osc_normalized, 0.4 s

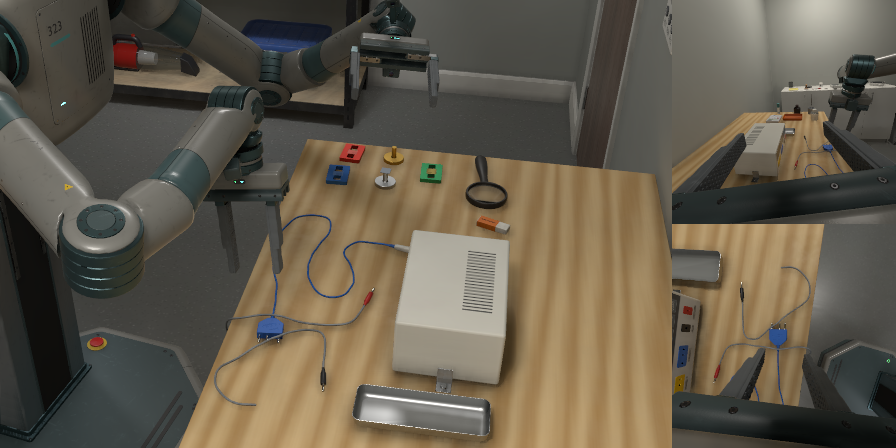R 514 -155 913, 16 -15 -98, -98 -14 -13, 62. L 639 193 1074, 29 -95 -13, -95 -30 8, 128. Camera 1013 -1263 1824, -26 78 -57, 95 32 2

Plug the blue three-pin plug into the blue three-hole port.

[0.092, -0.007, -0.152, -0.372, 0.054, 0.111, 0.03, 0.000, 0.002, 0.000, 0.000, 0.000, 0.000, -1.00]
